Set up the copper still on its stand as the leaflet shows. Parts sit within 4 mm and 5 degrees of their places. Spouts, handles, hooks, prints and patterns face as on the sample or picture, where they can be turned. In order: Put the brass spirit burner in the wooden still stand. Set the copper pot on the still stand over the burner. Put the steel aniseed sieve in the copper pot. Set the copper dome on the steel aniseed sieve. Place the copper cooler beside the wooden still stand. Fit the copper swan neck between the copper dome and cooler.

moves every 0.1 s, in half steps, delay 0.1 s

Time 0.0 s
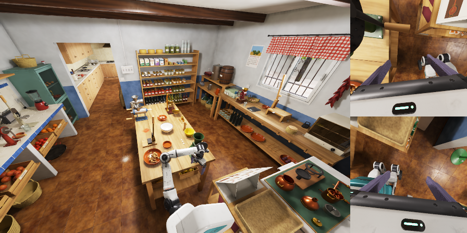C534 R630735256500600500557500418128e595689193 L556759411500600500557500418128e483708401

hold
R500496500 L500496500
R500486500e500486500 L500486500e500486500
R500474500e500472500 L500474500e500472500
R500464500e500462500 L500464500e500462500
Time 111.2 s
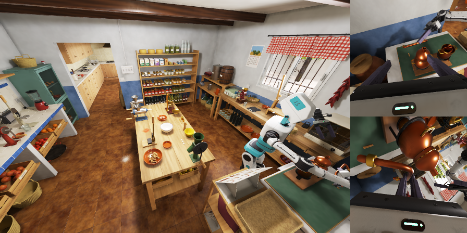C534 R862733396563528572461431561013e754704386 L875697454513565425401500483128e902676566

R450446525534498510500
R449446523534500510500
R449446523535500512500
R449446523535498512500
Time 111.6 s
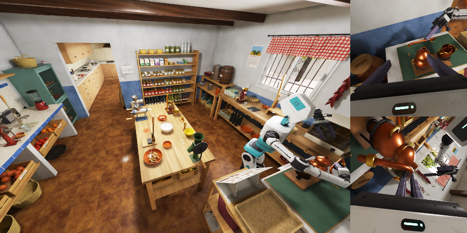C534 R851721402561513578468414540013e742703385 L875697454513565425401500483128e902676566

R449448523532498511500
R449448523532500511500
R449446523535500512500e443492508
R450448520534500510500
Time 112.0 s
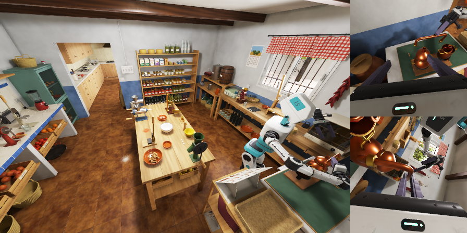C534 R839709407561499579477404516013e729702386 L875697454513565425401500483128e902676566

R457466517530500510500
R467484513523498508500
R481504507514498503500
R493518503
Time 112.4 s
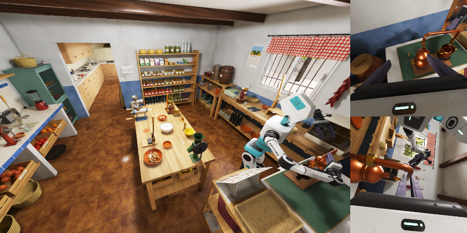C534 R830702410561487578484401496013e721703388 L875697454513565425401500483128e902676566

R498516501
R500508500
hold
hold
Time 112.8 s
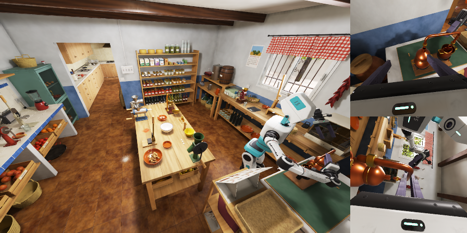C534 R830705410561486578484401495013e721704388 L875697454513565425401500483128e902676566

R500500500
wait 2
R499506498503500501500
R499514496
R499518496
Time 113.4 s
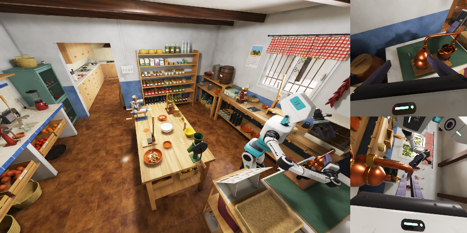C534 R830706410561485578484401494013e721705388 L875697454513565425401500483128e902676566

R500518500
R500518500
R500516500
R502518499
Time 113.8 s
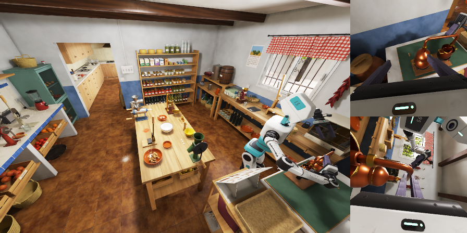C534 R830710410561485578484402494013e721707388 L875697454513565425401500483128e902676566

R503522501
R503522501
R503524501
R503528501
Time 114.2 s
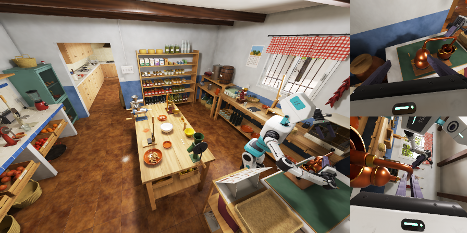C534 R830712409561484578483402493013e722708388 L875696454513565425401500483128e902676566

R501532502
hold
hold
hold
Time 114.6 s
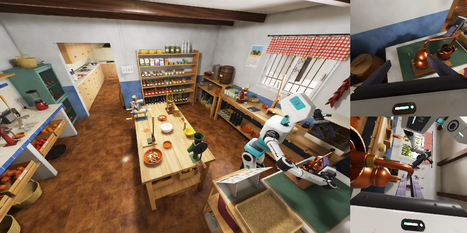C534 R830713410561483577483402492013e722708388 L875697454513564425401500483128e903676566

R498516501e500492500 Le499500498
R499504503495500504529
R499500503
R501500502496498501500
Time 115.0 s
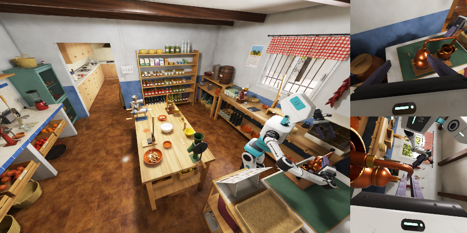C534 R830713410561484577484402493013e721707388 L875697453513565425401500483128e903676566

hold
hold
hold
hold
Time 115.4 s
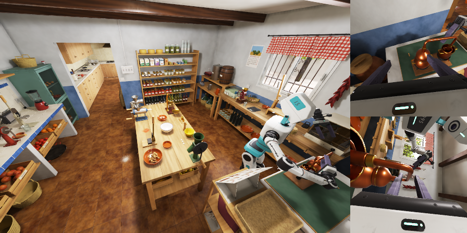C534 R830713410561485578484401494042e722707388 L875697454513565425401500483128e902676566

hold
R488502487
R479504474
R474506461
R476508451
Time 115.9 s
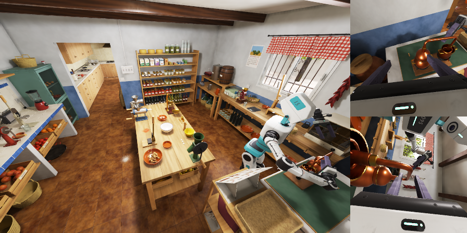C534 R827713406561486578484401494042e721707388 L875697454513565425401500483128e902676566

R492506438
R510502429
R520502427e564504487
R521500435e569504490
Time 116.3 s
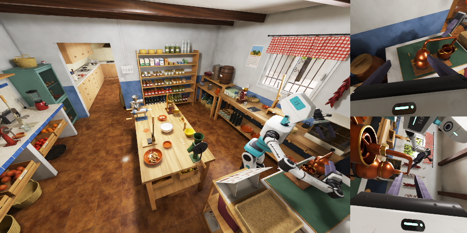C534 R826714392561486578484401494042e731709386 L875697454513565425401500483128e902676566

R518498454e552506496
R512500471e534506499
R505502485e519502499
hold
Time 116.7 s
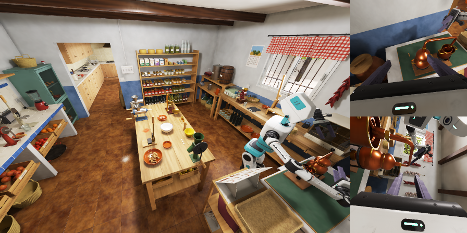C534 R829714382561486578484401494042e740710385 L875696454513565425401500483128e903676566

hold
hold
hold
hold
